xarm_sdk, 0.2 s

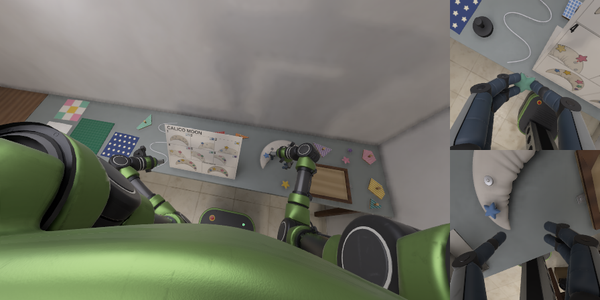R 488 -222 120, 5 -1 -100, -39 -92 -1, 62, tips 0 -40 145, 12 39 147, -12 39 147. L 328 436 172, 32 15 -93, 42 -91 0, 14, tips 0 17 145, 12 -15 146, -12 -14 146. Base. Head 11 64. Camera 93 12 985, 43 8 -90, 19 -98 0
right.set_servo_cartesian([488.2, -222.3, 120.1, -179.2, -2.7, -22.8])
right.set_gripper_position(416)
right.move_thumb(0.0, -39.9, 145.3)
right.move_index(11.5, 39.0, 146.8)
right.move_middle(-11.5, 38.9, 146.7)
left.set_servo_cartesian([328.4, 436.0, 172.4, -179.9, -21.0, 24.6])
left.set_gripper_position(95)
left.move_thumb(0.0, 16.8, 145.5)
left.move_index(11.5, -14.6, 146.0)
left.move_middle(-11.5, -14.1, 145.9)
base.move(0.0, 0.0, 0.0)
head.move(11.1, 64.1)

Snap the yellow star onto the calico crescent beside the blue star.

right.set_servo_cartesian([437.0, -268.1, 99.8, -179.4, -4.3, -16.5])
right.move_thumb(0.0, -40.1, 145.3)
right.move_index(11.5, 39.3, 146.8)
right.move_middle(-11.5, 39.4, 146.6)
left.set_servo_cartesian([328.5, 436.0, 172.4, -179.9, -21.0, 24.6])
left.set_gripper_position(0)
left.move_thumb(0.0, 2.0, 139.6)
left.move_index(11.5, -2.4, 140.9)
left.move_middle(-11.5, -4.0, 141.9)
base.move(0.1, 0.2, 0.0)
